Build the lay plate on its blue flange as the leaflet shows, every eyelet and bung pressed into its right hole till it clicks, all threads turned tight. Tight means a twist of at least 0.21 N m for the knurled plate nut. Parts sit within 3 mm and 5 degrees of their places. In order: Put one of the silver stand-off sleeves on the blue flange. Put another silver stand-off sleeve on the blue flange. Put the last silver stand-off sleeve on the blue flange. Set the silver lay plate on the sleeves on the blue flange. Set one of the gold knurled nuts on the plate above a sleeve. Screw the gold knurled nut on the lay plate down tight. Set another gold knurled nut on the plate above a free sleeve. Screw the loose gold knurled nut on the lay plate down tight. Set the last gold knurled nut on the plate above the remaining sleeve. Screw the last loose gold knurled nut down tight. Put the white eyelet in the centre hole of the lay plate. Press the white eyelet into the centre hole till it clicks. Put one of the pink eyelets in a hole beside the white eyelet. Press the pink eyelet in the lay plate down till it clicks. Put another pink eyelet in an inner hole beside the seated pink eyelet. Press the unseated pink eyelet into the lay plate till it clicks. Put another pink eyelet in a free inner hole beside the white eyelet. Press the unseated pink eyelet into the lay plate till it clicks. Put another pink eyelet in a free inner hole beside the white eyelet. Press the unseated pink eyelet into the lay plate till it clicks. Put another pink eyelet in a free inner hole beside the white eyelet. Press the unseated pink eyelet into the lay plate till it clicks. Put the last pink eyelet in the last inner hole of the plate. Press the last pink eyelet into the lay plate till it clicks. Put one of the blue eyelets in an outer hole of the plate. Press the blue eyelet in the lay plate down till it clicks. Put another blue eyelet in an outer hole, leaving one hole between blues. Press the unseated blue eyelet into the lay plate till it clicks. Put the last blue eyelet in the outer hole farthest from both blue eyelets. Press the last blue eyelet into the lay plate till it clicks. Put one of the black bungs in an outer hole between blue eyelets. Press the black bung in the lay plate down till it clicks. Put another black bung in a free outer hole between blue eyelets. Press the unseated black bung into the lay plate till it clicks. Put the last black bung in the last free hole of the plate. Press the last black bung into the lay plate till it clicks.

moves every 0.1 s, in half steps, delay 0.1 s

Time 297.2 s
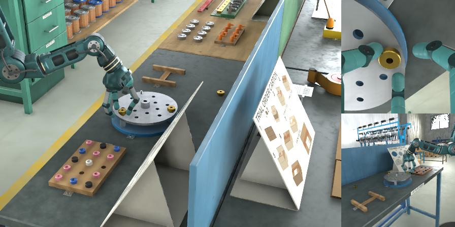C530 R461716628501600500401501516045t500468652i526515652m473515652e380673620

R468502491
R466502502t500505499
R467500514
R474500527t500507499
R487500536t500505499
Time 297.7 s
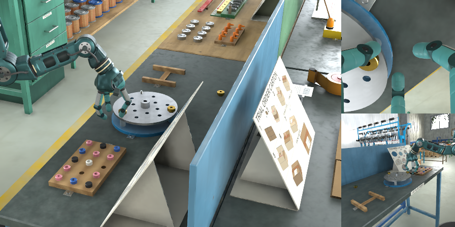C530 R454716626500600500402500517046t500468653i526515652m473515653e374674619

R504500541
R520500535
R530502523t500496501
R535502512t500494502
R535500496t500492503
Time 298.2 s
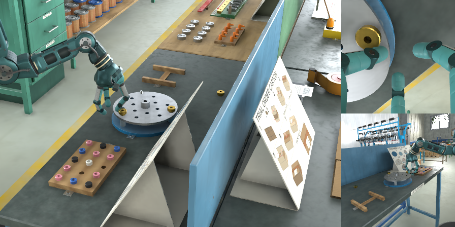C530 R455716634500600500401500517039t500477650i526515652m473515653e375674621

R534500485t500489503
R528500471t500488503
R516502461t500489502
R499502459
R485500468t500499500
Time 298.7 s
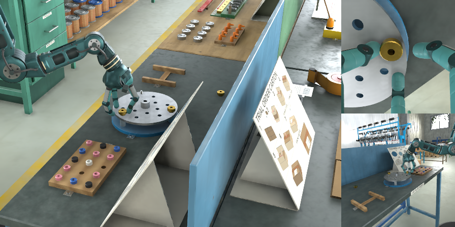C530 R461716630500600500401500516047t500466653i526515652m473515653e381673621

R475498483t500504500
R470498495t500505499
R470500504t500505499
R471502512t500507498
R478502526t500508498
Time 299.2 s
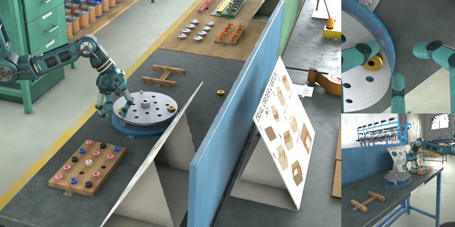C530 R456716625500600499402500517048t500464654i526515652m473515653e375674619

R485500535
R500500545t500506499
R517500541t500501500
R529502528t500498501
R536502510t500495501
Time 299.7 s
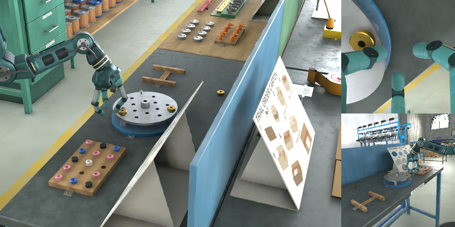C530 R453716632500600500402500517040t500476651i526515652m473515653e374674620

R536500495t500493502
R533500483t500491503
R528500471t500489503
R517500459t500489503
R500502457
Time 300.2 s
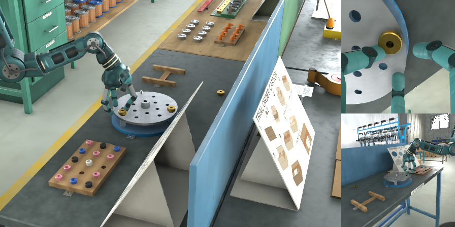C530 R461716633500600500401500516044t500470652i526515652m473515653e380673621

R485500466
R473498482t500503499
R470500495t500504499
R471500506t500504499
R471502512t500506499
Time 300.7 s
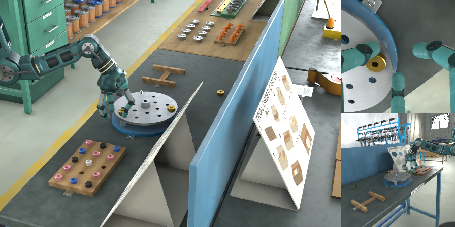C530 R457716625500600500401500517047t500465654i526515652m473515653e376674619

R481502513
R490502512t500507498
hold
Rt500503499
hold
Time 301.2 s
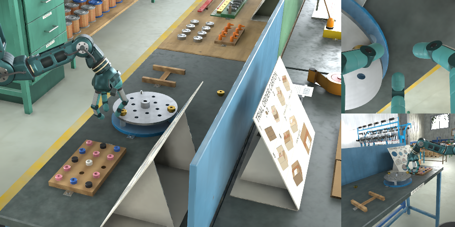C530 R453716626500600500402500518043t500472652i526515652m473515653e372674619

R502500510
R499500523t500498501
R501500533t500497501
R510500538t500495501
R523500531
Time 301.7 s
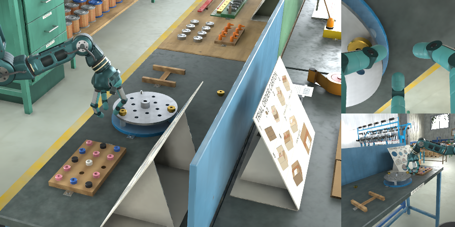C530 R452716630500600500402500517041t500475651i526515652m473515653e372674619

R534500519t500493502
R539502504t500492503
R539500492t500489503
R532500475t500488504
R522502466t500490502
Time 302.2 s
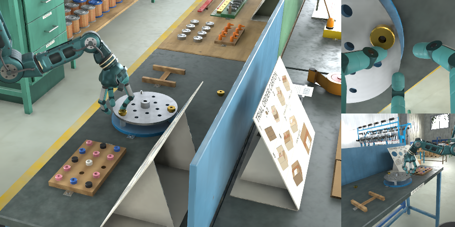C530 R459716634500600500401500516042t500473652i526515652m473515653e379673621

R506502463
R492500469t500501500
R480498477t500505499
R472498489t500506499
R470500498
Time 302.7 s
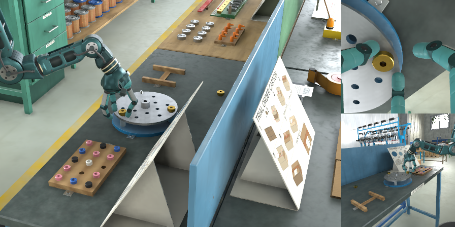C530 R459716626500600500401500517047t500465654i526515652m473515653e378673620

R469502508t500506499
R472502520t500507498
R478500531t500508498
R492500540
R510500543t500503499
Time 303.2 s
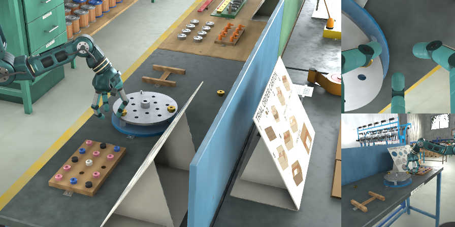C530 R453716627500600499402500518044t500470652i526515652m473515653e372674619

R524502534t500499500
R534502519t500497501
R536500502t500495502
R535500490t500492502
R531500477t500489503
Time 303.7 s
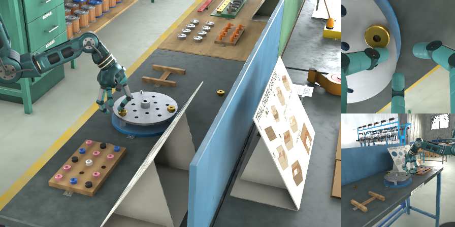C530 R456716634500600500401500517039t500478650i526515652m473515653e377673621

R524500466t500487503
R514502462t500489503
hold
Rt500501500
Rt500504499
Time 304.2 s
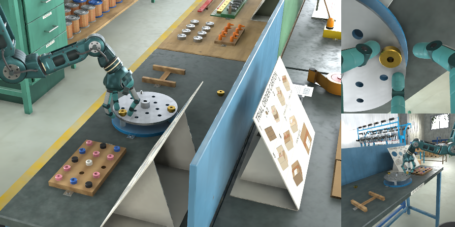C530 R462717629500600500401500517048t500465653i526515652m473515653e381673620

Rt500505499
hold
hold
R501500498t500502500
hold
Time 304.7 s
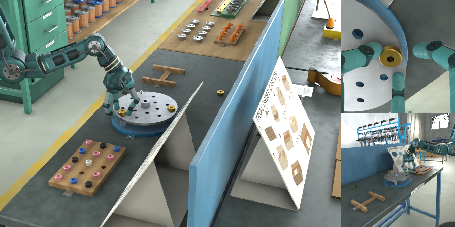C530 R462717629500600500401500517045t500469653i526515652m473515653e381673621

Rt500502500
hold
Rt500502499
R498500499
R491500489
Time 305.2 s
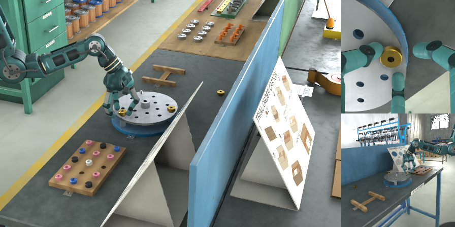C530 R462717629500600500401500517044t500470653i526515652m473515653e381673621

R482500481
R473500482
R467500490
R465500501t500505499
R467502514
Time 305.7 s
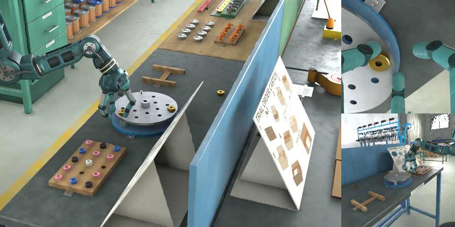C530 R458716626500600500401500517047t500466653i526515652m473515653e377674619

R475502529t500507498
R486502538
R502500544t500503499
R518500537
R530500523t500497502
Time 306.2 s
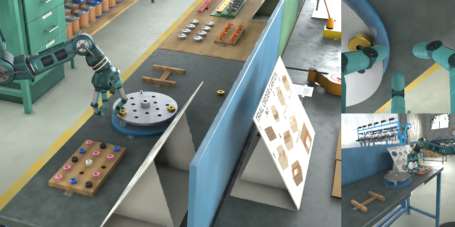C530 R453717631500600500402500518041t500475650i526515652m473515653e373674620

R533502510t500495502
R534500498t500492503
R533500486t500489503
R526500473t500487504
R517502462t500489503
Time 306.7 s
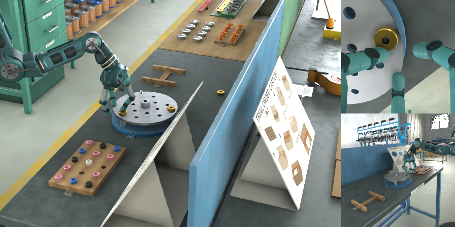C530 R460716634500600500401500516040t500476651i526515652m473515653e380673621

R500502460t500494501
R485500468t500500499
R473498482t500504499
R470498495t500505499
R470500504
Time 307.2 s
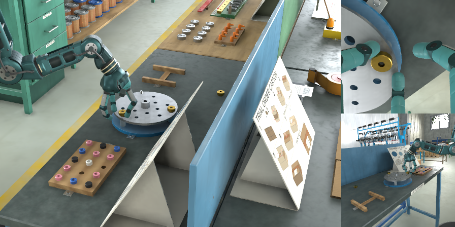C530 R459717626500600500401500517047t500466653i526515652m473515653e378673620

R470502513t500506499
R476502527t500508498
R483502538
R501500548t500508498
R513500549
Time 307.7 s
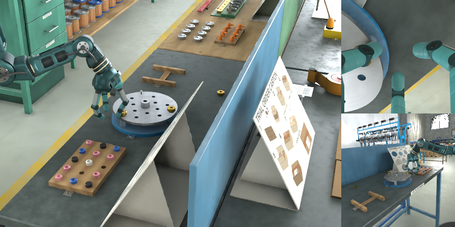C530 R453717627500600499402500519043t500471652i526515652m473515653e372674619

R513500537t500499501
R504500522t500497501
R523498510t500496501
R551498496t500496501
R558500473
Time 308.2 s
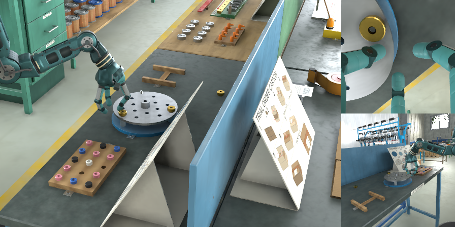C530 R456717636500600500401500517042t500473652i526515652m473515653e376674621

R545502451500498500500
R523504459500484500500
R507500482501472498500
R498498496501478498500
hold
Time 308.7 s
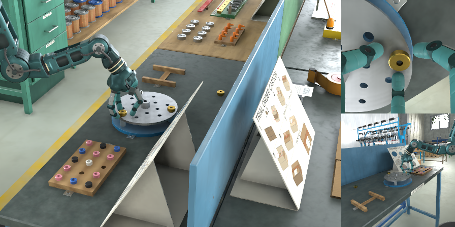C530 R465717629499600500400499510044t500470653i526515652m473515653e383672620

hold
hold
Rt500503500i498499501m503498500
Rt500506500i496498501m505497500
Ri496498500
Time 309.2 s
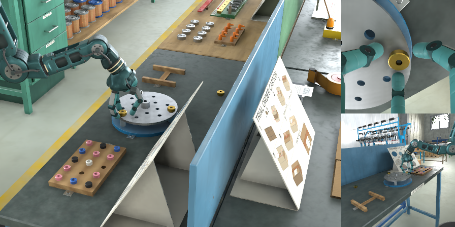C530 R465717629500600500400500503044t500470653i526515652m474515653e383672620

Rt500506500i495497500m505497500
Rt500505500i495497500m505497500
Rt500505500i495497500m505497500
Rt500505500i495497500m505497500
Rt500505500i495497500m505497500
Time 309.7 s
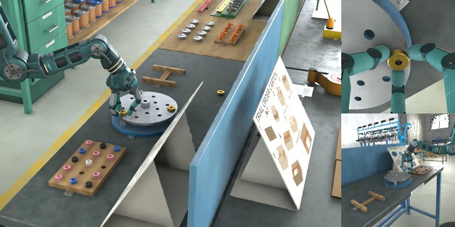C530 R465717629500600500400500503027t500479653i520511653m481511653e383672620

Rt500502499i498499499m502499499
Rt500516491i479488487m521488487
Rt500530481i463479470m536479470
Rt500538471i456474455m544474455
R499498502500506500500t500537473i457475457
R499498502500536500500
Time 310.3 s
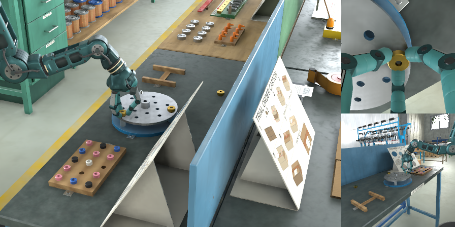C530 R465717628500600500400500503020t500483651i516509652m484509652e383672620

R499498502500570500500t500535474i458476459
R497498503498588499500
R499498504497594500500
R500498503500594500500
R500498503500594500500
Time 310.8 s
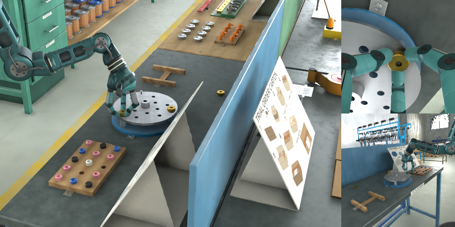C530 R465717628500600500417500556019t500484651i516509651m484509652e387671623

R500498503500596500500
R500498503497596500500
R501498498497596500500m542476458
R500498497499590502500
R500496494500560500500t500539472i459477460m539477460
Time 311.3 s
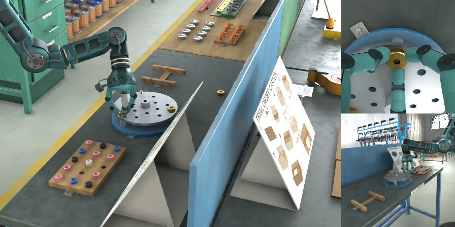C530 R465717629500600500483500599019t500480652i515509651m487508651e398666628

R497498495502528501500
R494498500502508501500t500537474i456474458m539477462
hold
Rt500528483i463478471m531481474
R495496503t500510495i485491493m512493493
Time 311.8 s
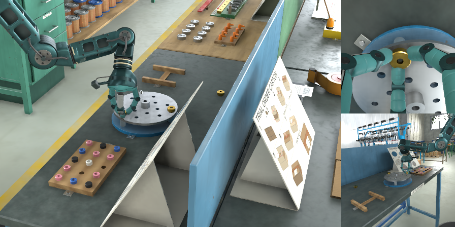C530 R465717628500600500509500600018t500484651i518511652m487507650e403664628

Rt500499500i500500501m500500501
Ri501500500m499500500
Rt500499499i501501499m499500499
R496500502t500499499i502501499m499500499
Rt500497499i504502499m496502499
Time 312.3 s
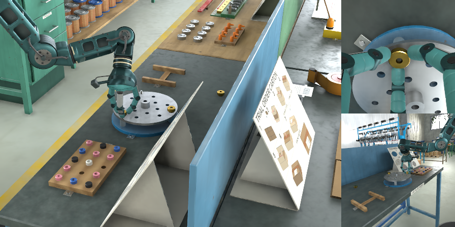C530 R465716629500600500510500599024t500480652i520511653m484509652e403664629

R497502500t500495500i503502500m494503500
Rt500494501m493504501
Rm496503501
Rt500499501m498501501
hold
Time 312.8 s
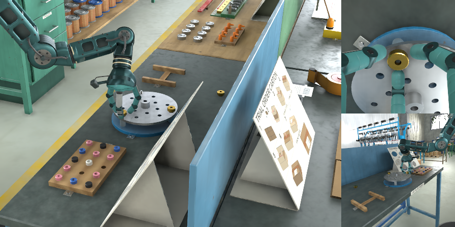C530 R465717629500600500510500600036t500473652i523513652m477513652e403664629

hold
hold
R498498499
hold
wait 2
R500500500500456500500
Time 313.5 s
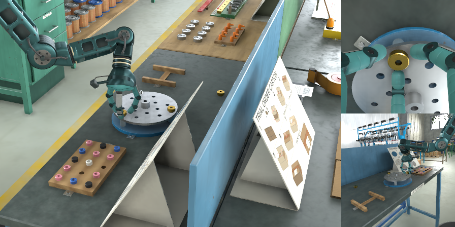C530 R464717628500600500510500600036t500474652i523513652m477513652e403664628

R500500500500412500500
R498500499500390500500
R498500499500390500500
R498500499500390500500
R500500500501398498500
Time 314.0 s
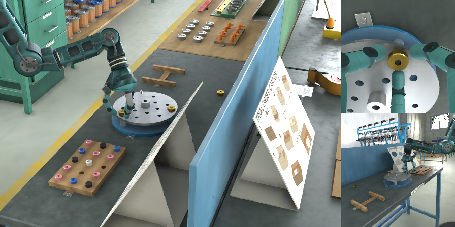C530 R464717628499600500445499583036t500474652i523513652m477513652e392669625

R501500498500434497500
R501500498
R500500500500496500500
hold
R500500500500500500500
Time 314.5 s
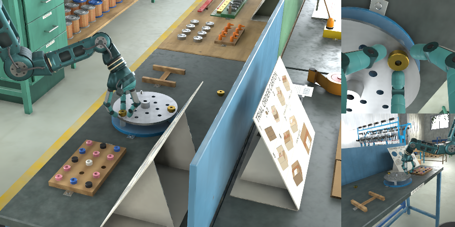C530 R465717628500600500412500547036t500474652i523513652m477513652e386671622

Rt500502500i499499500m502499500
Rt500504500i497498500m504498500
Rt500504500
Rt500504500i497498500m504498500
Rt500504500i497498500m504498500
Rt500504500i497498500m504498500
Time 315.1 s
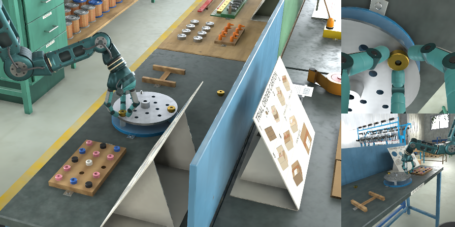C530 R465717628500600500412500547028t500478652i520512652m481511652e386671622

Rt500504500i497498500m499500500
Rt500501500i501500500m501499499
Rt500515493i482490490m520489489
Rt500526484i469482477m534480475
R500500500500506500500t500524486i471483480m531482478
R500500500500536500500t500527483i468482476m534480474
R500498500500568500500t500528482i467481474m536479472
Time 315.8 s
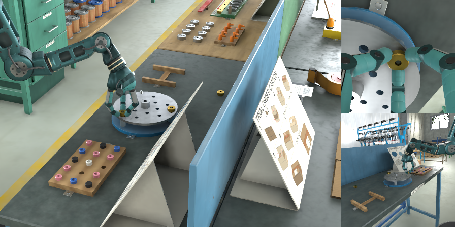C530 R465717628500600500413500548020t500483652i516509651m483510652e386671623

R500498500500586500500t500532478i464479469m539478466
R500500497499592502500t500536474i461478464m540477462
R496500499499594502500t500536473i457475459m540477460
R493498499500590500500t500534475i456475459m539477461
R492498501500560500500t500533476
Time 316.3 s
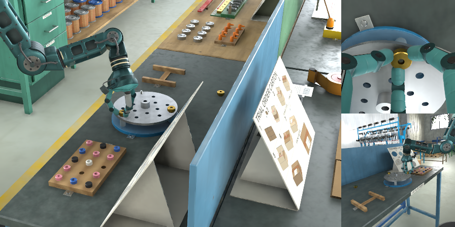C530 R466717628500600500463500593019t500485650i519511651m486508650e396668627

R495498503500528500500
Rt500532477m544475458
hold
Rt500525484i467481473m537479471
Rt500509495i487493493m515492493
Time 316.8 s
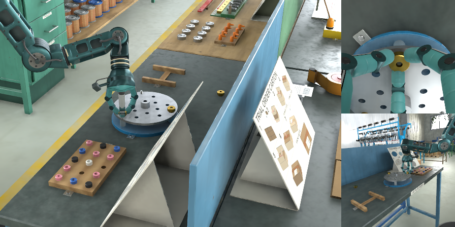C530 R464717628500600500487500599019t500485650i515509651m482510651e399666628

Rt500499500i500500501m500500501
R503498505t500499500i501500500m499500500
Rt500499500i501501500m499501500
Rt500499499m499501499
R502502501t500498499i501501499m497502500
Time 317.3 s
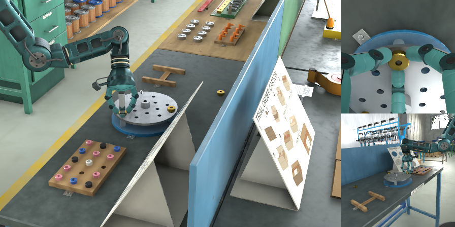C530 R464716628500600500489500599025t500482651i518510652m480511652e399666628

Rm498501500
Ri501501498
hold
Ri501500500
R500500500500498500500t500496501i503502501m497501500
R500498500500486500500t500494502i504503502m497502500
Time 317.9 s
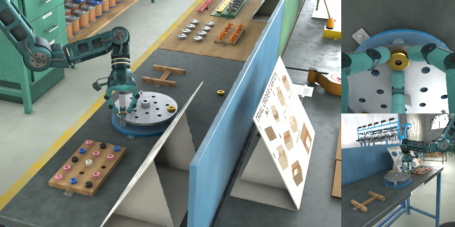C530 R465717628500600500489500599029t500479650i520511650m478513652e399666628

R500498500500472500500t500493502i504503501
R498498499500464500500i503502501
R497498500500462500500t500497501i502501501
R500496500500462500500
R500494500500464500500m499500500
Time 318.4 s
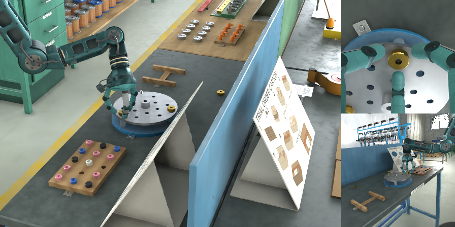C530 R464716628500600500463500593040t500472652i524514652m475514652e396668627

R500480500500474500500t500499500i501500500
R503464500500482500500
R517454502500480500500
R539452504500470500500
R559466506500464500500
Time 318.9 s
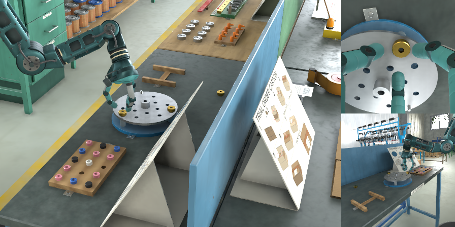C530 R467709629500600500443500582042t500471652i525515652m475515652e394668626

R573484508500464500500
R577496509500464500500
R579498510500466500500
R579500510501468498500
R577500509501470498500
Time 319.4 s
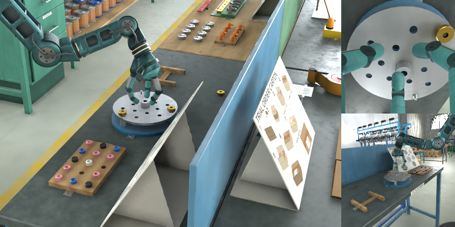C530 R483705631499600500422500562042t500471652i525515652m475515652e407662627

R566500507501482498500
R551500505
R529502504
hold
hold
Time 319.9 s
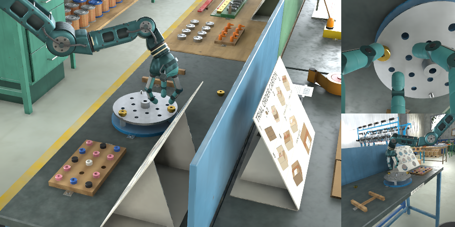C530 R499705632499600500414499551042t500471652i525515652m475515652e419653628

hold
hold
hold
B507500504
B518500512
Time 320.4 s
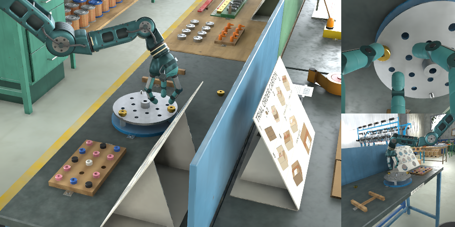C530 R499705632500600500414500551042t500471652i525515652m475515652e419653628

B532501522
R507506504499498502500 B544501530
B554502536
B561502540
B566503544
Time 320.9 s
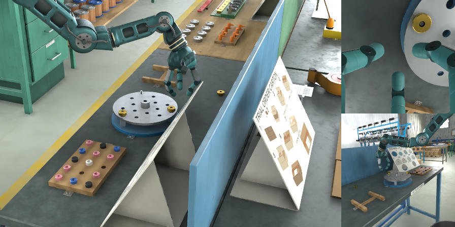C530 R516705649500600500409500542042t500471652i525515652m475515652e435653636

B568503544
R499498502 B566503544
B561502539
B554502535
B545501529
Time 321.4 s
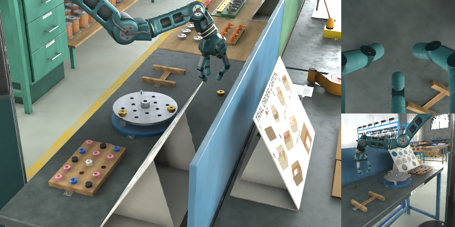C530 R543706679500600500404500527042t500471652i525515652m475515652e464653654

B533501523
B520501513
R494496495
hold
hold
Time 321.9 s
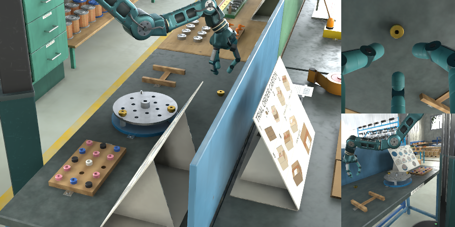C530 R552706692499600499402500522042t500471652i525515652m475515652e476653664

hold
hold
hold
hold
hold
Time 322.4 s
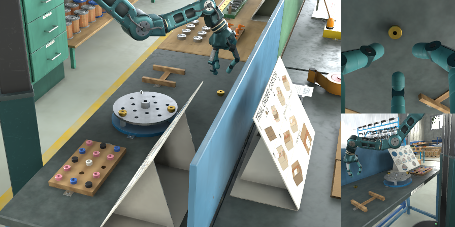C530 R551706691500600500402500522042t500471652i525515652m475515652e476653663

hold
R504510498
R513526498
R513548498
R508564499500502500500
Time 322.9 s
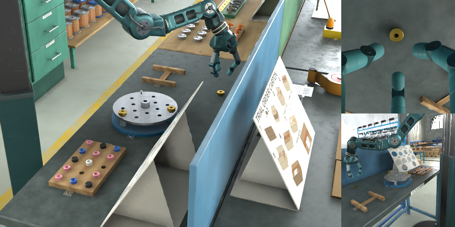C530 R552708691500600500402500522042t500471652i525515652m475515652e477652663

R503560500
R500544500
R497524500
hold
R500500500
